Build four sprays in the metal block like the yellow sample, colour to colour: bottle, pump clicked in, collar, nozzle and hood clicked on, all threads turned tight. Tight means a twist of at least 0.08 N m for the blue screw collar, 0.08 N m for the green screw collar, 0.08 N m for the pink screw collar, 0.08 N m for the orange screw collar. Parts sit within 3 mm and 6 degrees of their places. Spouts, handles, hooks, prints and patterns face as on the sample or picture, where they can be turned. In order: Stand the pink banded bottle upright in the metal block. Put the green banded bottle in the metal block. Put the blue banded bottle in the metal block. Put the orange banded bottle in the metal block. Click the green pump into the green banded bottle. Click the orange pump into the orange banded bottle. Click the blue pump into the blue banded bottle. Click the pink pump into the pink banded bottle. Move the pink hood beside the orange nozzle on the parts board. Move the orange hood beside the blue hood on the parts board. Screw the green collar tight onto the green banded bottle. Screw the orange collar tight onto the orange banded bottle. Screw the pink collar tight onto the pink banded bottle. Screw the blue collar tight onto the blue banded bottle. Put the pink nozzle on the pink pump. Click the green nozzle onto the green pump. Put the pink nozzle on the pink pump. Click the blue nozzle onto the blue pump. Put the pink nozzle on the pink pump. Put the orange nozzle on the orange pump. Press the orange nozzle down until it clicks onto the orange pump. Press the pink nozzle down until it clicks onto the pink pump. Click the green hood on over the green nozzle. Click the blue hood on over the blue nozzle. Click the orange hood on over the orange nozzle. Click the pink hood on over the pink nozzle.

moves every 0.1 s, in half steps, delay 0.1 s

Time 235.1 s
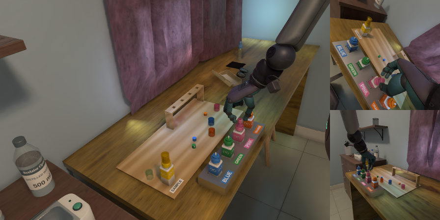C532 R551624428511599506403509521020t515530624i524565625m506565625r490541560l478540554e615493433

R502498501501502498500t500505500i500496500m500496500
Rt500504500i500495500m500496500
Rt500504500
R501498498500502500500i500495500m500496500
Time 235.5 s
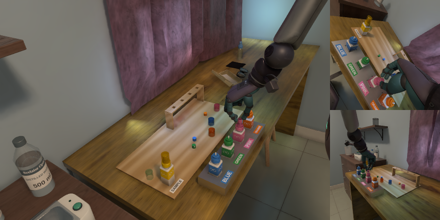C532 R551624428513599507403511522010t515535624i523560625m506560625r490540566l479539559e612491431

R503498499t500504500i500495500m500496500
R503500499499502502500t500504500i500495500m500496500
R503504499499500504500t500504500i500495500m500495500
R504512500494500509500t500502499i500499499m500499499
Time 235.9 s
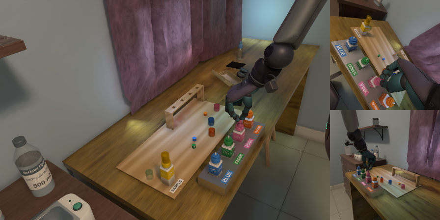C532 R551624428513599507403511523001t515539625i524554626m506556625r490540566l479539559e612491431

R506518500493498512500t501508497i499497499m500496498r500500498l500500499
R507526503492498516500t501515494i498495497m499494496r500500497l500500497
R507526505492498516500t501517494l501500497
R506524507492498514500t500511496i500498499m500495498r500500497
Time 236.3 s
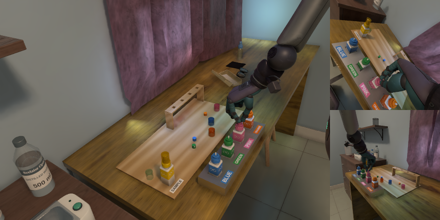C532 R552625428507600503403506522000t516539624i523551625m506557625r490540565l479539558e620497437

R506524507t499507498i501500500m500496499r500500497l501501498
R503522508
R502518507
R502506507
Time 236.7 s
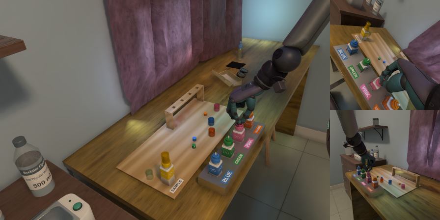C532 R552626428500600500402500520000t518540624i524551625m506558625r490540561l479540555e628503440

R502494507
R500492504r500501500
R501494503i499499499
hold
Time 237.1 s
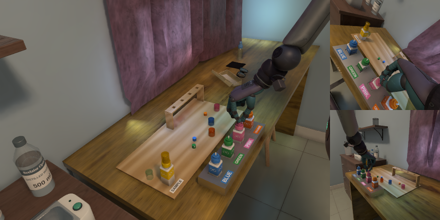C532 R552625429501600500402501521000t517541624i524552625m506558626r490540561l479540555e629501439

R500498500499502502500t499505498
Rt499501499i500502501m500499499r499500501l500499501
R500498500500500500500t499493500i501508501m500504499r499500502l500499502
R501496498t499488501i501512501m500508500r500499505l500498503
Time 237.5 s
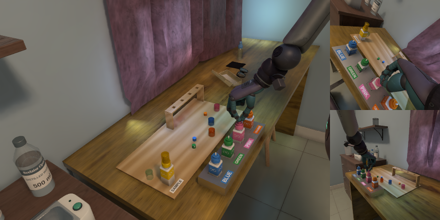C532 R552624429500600500402500521000t516541624i523552624m506557625r490541561l479540555e629501439

R501494498t499487501i500511500m500508500
R501490498r500500502l500500502
R503486499t500497500r500500501
R503488499
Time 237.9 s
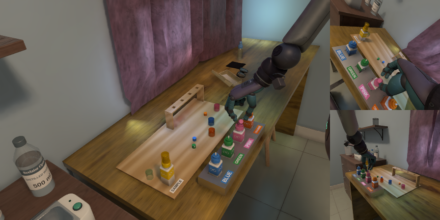C532 R552624429500600500402500521021t515529625i524564625m506565625r490540566l479538558e629500438

Rl500500501
hold
hold
R501500496504496500500
R500500494514490497500
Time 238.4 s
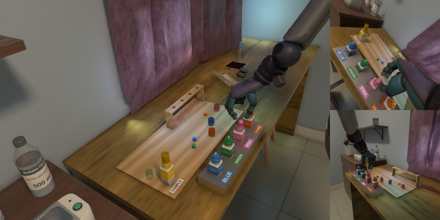C532 R552622429500600500402500521022t515528625i524565625m506565625r490540566l478539560e629498436

R501500486532478491500
R502502479551464486500e416470484
R503504471568454486500e395482488
R505508470578450488500e385506504
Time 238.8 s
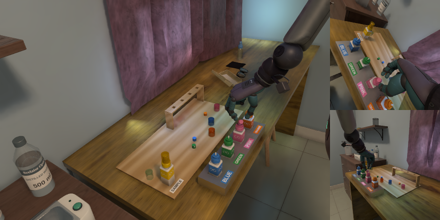C532 R552622428504599515401502510022t515528625i524565625m506565625r490540566l478539560e622495435

R508508469582450494500e384544527
R509508471581452502500e387580548
R509506478568462508500e406596553
R507504483550472509500e428592545
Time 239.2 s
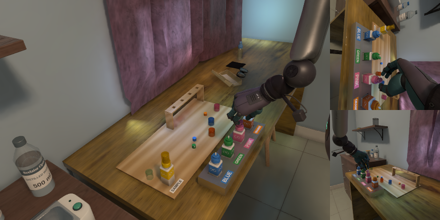C532 R553623424497581559402509483022t515528625i524565625m506565625r490540566l478539560e603500438

R504502491530484505500e459562529
Re480532513
R503500499
R502500501502500501500
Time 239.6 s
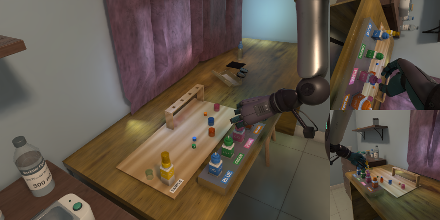C532 R553623423486566574404510473022t515528625i524565625m506565625r490540566l478539560e594512444

hold
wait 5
R503500499
hold
hold
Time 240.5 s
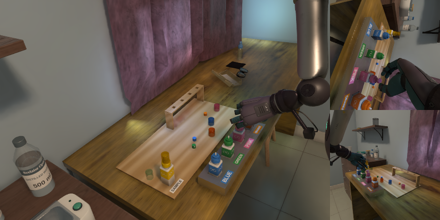C532 R553624423486565575404510473022t515528625i524565625m506565625r490540566l478539560e594513445

R503500499
R502502501
R502506505
R501512509
R500514511
R500516511502500501500
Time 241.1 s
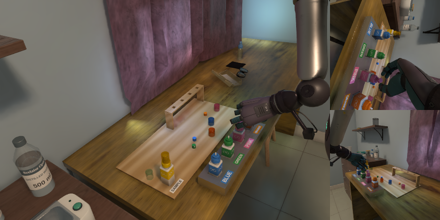C532 R553625424486565575404510473022t515528625i524565625m506565625r490540566l478539560e594514445

R501512509
Rt500505500i500496500m500496500
R502502501
R503500499500502500500t500505500i500496500m500496500
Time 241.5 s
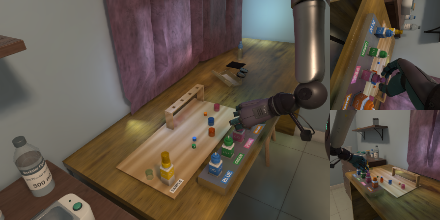C532 R553627426486564575404510473021t515529625i524564625m506565625r490540566l478539560e593516446

Rt500505500i500496500m500496500
Rt499505500i500496500m500496500
Rt499505500i500496500m500496500
Rt500500499i500495500m500501500
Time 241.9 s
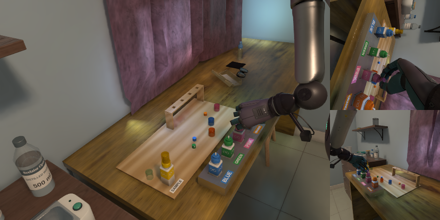C532 R553627426486564575404511474010t515535625i524559625m506560625r490540566l478539560e593517447

Ri500495500
Rt500505499i500499500m500498499
Rt501510498i499500499m500495498r500501498l501500499
Rm500495499r500500497l501500497
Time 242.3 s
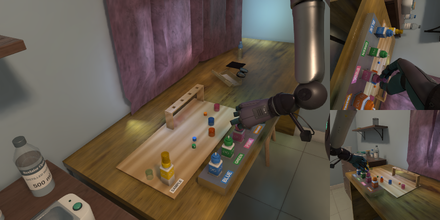C532 R553627426486564575404511474009t515534624i524555626m506561625r490540566l478539560e593517447

R500498500498498499500i499498499
R500498500493496497500t500508498m500495498r500500497
R500496504481490494500i500496499m500494498r500500497l500500497e533434472
R500492506465480490500i500497499
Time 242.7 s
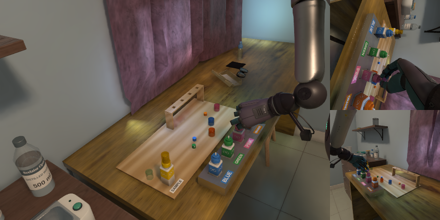C532 R553627426486565574404511472007t515537625i523557625m506561626r490540563l479539557e594515446

R500488511450474485500r500500497
R502488512443470480500l500501498
R504490512441468475500t500509497m500494497r500501498
R507492516445470472500t500511497i499497499m500493497r500501498l501501498
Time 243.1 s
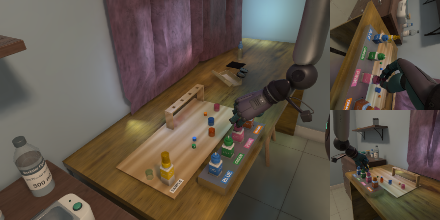C532 R552626426482582554410508458007t515537625i524556625m506560626r490540560l479539554e608499438

R506492524447472470500t500511496l500501498e688598542
R504490527449474471500r499501498e646620549
R497484523446474472500e585614547
R493482512449478476500
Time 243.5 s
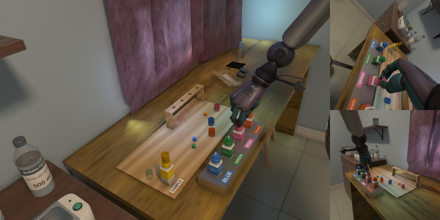C532 R553626428492597523420507441006t515537624i524556625m506560626r490541558l479541552e636508442

R491484505464484482500t500510497r500501499l500501499
R496488500478490489500t500508497
Rt499507498i500498499m500494497r500501499l500501500
Rr500501500
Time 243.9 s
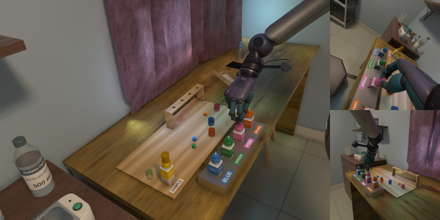C532 R552623429502600499427501432006t515537624i524556625m506560626r490542556l478542551e640519447

hold
Rt500508498i499499500r500500501l501499501
hold
hold
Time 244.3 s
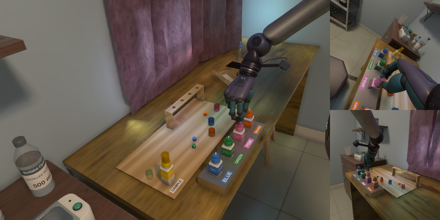C532 R552623429503600498428500431007t515536625i524556625m507560625r490543557l478542551e639520447

R501500498498504499500
R500500500496510499500
R500500500490524498500
R501500503484538496500
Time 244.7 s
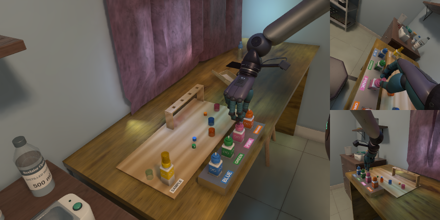C532 R552623429503600496426500432007t515536625i523556625m507560625r490542557l479541552e640520447

R503500503478552496500
R503500503475558499500
R503500503476558501500
R504500501478550502500
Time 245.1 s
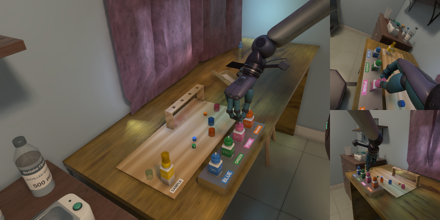C532 R552623429503599484411495454007t515536625i523556625m507560625r490542557l479541552e643520446

R502502501485536500500
R500506500491522501500
R501510498
R501514498
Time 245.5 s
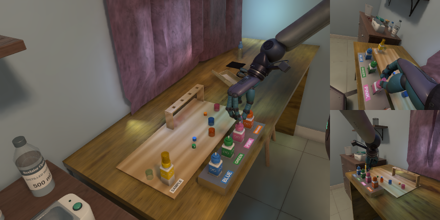C532 R552624429497597474403491478007t515536625i523556625m507560625r490542557l479541552e648522445

R501512498
R501510498
Rt500509497i500498499m499494498
Rt500510497m499493498r500501499l500501500
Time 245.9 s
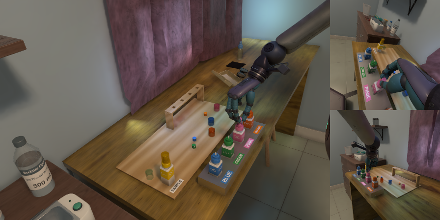C532 R552626429496596474403490480007t515536625i523556625m507560625r490542557l479541552e649524445

Rt499511497i500497499l500501499
Rt499510497
hold
Rt499509497m500492497
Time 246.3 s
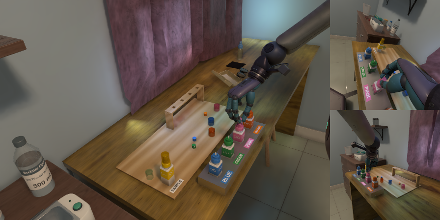C532 R552626429496596474403490480006t516538625i524556625m506560625r490543557l478542551e649524445

hold
hold
hold
R501502498
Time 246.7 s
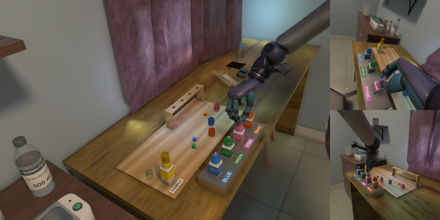C532 R552626429496596474403490480006t516537624i524556625m506560625r490543556l478542551e649524445

R501500498
R501498498
R501498496
hold
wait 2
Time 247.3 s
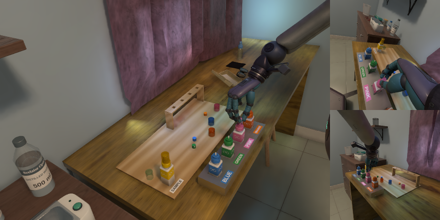C532 R553625429496596474403491480006t516537625i524556625m506560625r490543556l478542551e649524445

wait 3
R501502496t498509497
R501504496
R501506496
R501508498
hold
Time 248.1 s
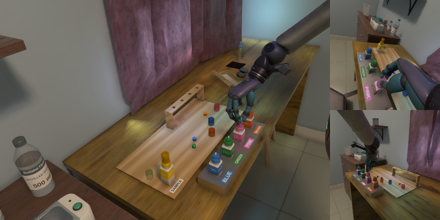C532 R553626429496596474403490480006t515537624i524556625m506560625r490543556l478542551e649524445

hold
hold
R501506498500506500500t498511496i499497499m500491496
R501504496500516500500t498512496
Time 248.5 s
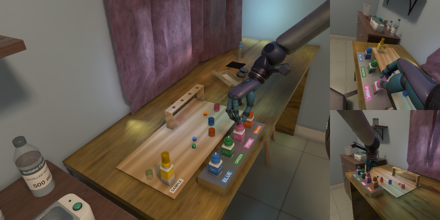C532 R553626429496596474403490480006t515537624i524556625m506560625r490543556l478542551e649524445

R501504496500530500500
R503504497500538500500
R501504496500534500500m500490496
hold
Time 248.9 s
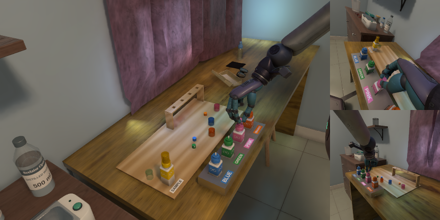C532 R553626429492596475401490496005t514538624i524555625m506560625r490543556l478542551e650522444

R501504498500498500500
R501506498500476500500
R500506500500462500500
R500506500501458498500
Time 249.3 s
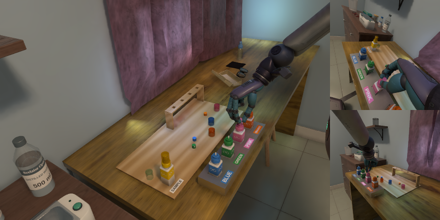C532 R553626428492596474401490494006t514537624i524555625m507560625r490543556l478542551e650522444

R500506500501466498500
Rt500512496
R501504498500492500500
hold
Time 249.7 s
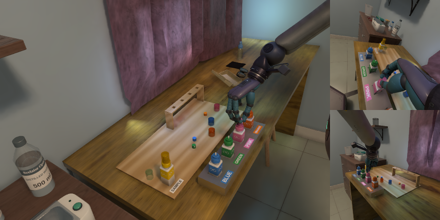C532 R553626429497596474403491477006t515537624i524555625m507560625r490543556l478542551e648525446

hold
R501506498500506500500
R501506498501514498500
R501504496503536499500
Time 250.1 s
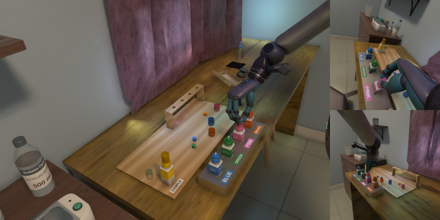C532 R553626429496596473403490478006t515537624i524555625m507560625r490543556l478542551e649525446

R501504496505556498500
R500504494506574496500
R500504494504580495500
R502504494504572495500
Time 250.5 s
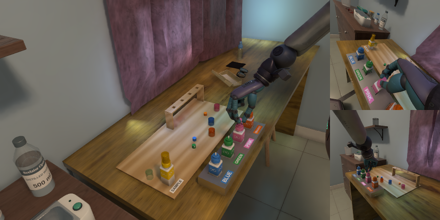C532 R552626428490597478401492510006t515537624i524555625m507560625r490543556l478542551e648518443

R503504497503556497500
R503504497503534499500
hold
hold
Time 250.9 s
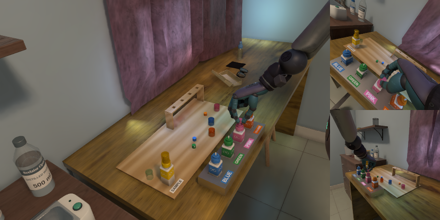C532 R552626428485597483408493539006t515537624i524555625m507560625r490543556l478542551e642511442

hold
hold
R500506500499496497500t501514495i499496498m499488495
R500506500501486498500t501517494i499495498m499487494
R500506500501466498500
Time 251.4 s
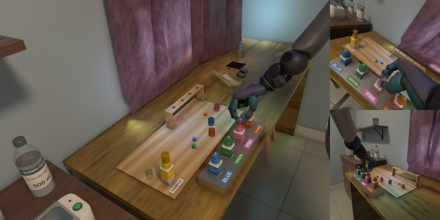C532 R552626428485598483408493539005t515537624i524555625m507560625r490543556l478542551e641511442

R500506500500446500500
R499506502501428498500
R499508502501420498500
R501508503501430498500
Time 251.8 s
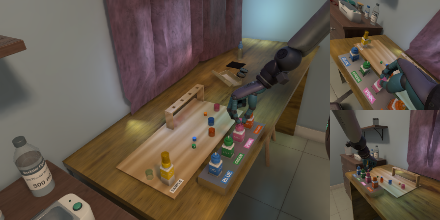C532 R552626428491598481401494514004t517538624i524555624m506559624r490543556l478542551e645514442

R501506503501446498500
R502506501500468500500
R501506498500484500500t496517494m499489496
hold
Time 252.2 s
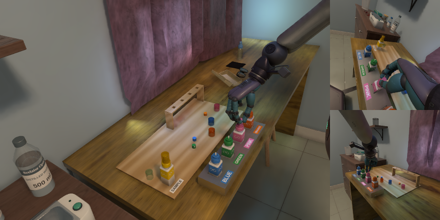C532 R553626429499598479402494480004t518538624i524555624m506559624r490543556l478542551e646520445

hold
hold
hold
R500504500
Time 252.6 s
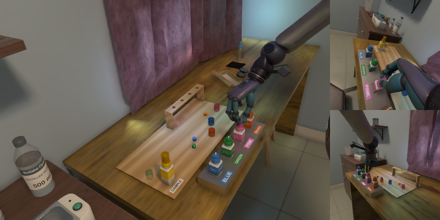C532 R553626428499598479403494477004t518538624i524555624m505559624r490543556l478542551e646521445

R500502500t495516494
hold
R501502498
R501502498t496512496i499497499m500491497
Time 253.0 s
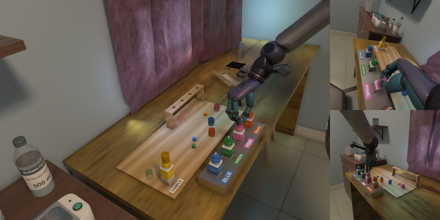C532 R553626429499598479403494477004t517538624i524555624m505559624r490543556l478542551e646521445

Rt499504499i500499500m500497499
R501500498t500499500i500501500m500501500
R501490498t500497500i500503500m500503500
R496474499t500495500i500505500m500505500
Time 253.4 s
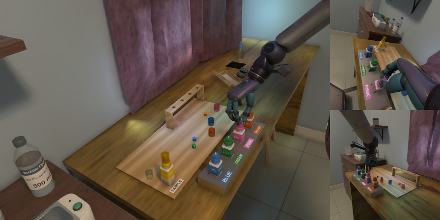C532 R553626429499598479403494478006t517537625i524555625m505560625r490543556l478542551e646521445

R481452499503506499500t499491500i500509501m500508500r500499502l501498502
R460444499507516498500m501506500r500497504l501497503
R427476499512530498500t499496499m501500500r500498506l501498506
R399522499514542497500t499499500i500502500r500499504l500499505
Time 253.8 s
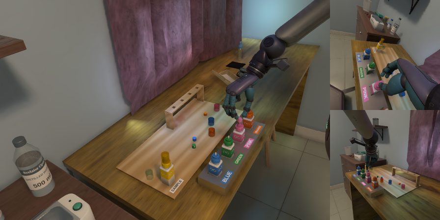C532 R550620429499598480402495481021t516529625i524563625m506568625r490542558l479540553e644514443

R384560499517548496500r500500502
R380580500517550496500r500500502e272480500
R383590501519548497500l500500502e276510491
R393592503517546494500r500500502e298536484
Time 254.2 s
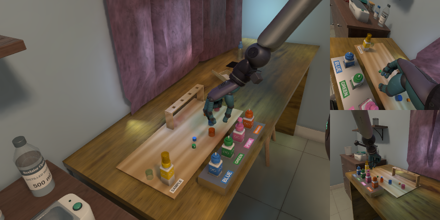C532 R532627429498599489400498506022t515528625i524565625m506565625r490541563l479539557e614507444

R409586503516540491500r500500502e323544475
R428568502514532493500
R457542500509520495500r500500502
R481520499
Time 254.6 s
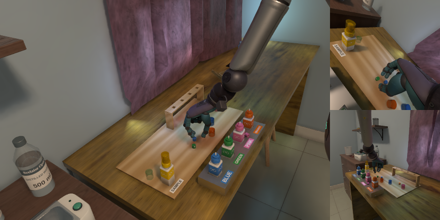C532 R515641430500600497405501530022t515528625i524565625m506565625r490541565l478539559e583513441

hold
hold
hold
hold
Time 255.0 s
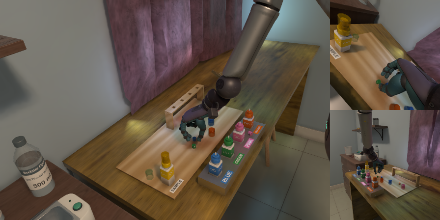C532 R512644430501600499406501534022t515528625i524565625m506565625r490541566l478539559e578514439

hold
hold
hold
hold
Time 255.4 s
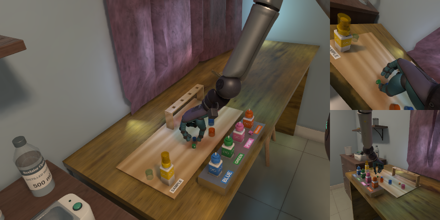C532 R512644430501600499406501534022t515528625i524565625m506565625r490541566l478539559e578514439

R502498501500502500500
R502502501502510501500
R502506501502520501500
R503518499502528501500
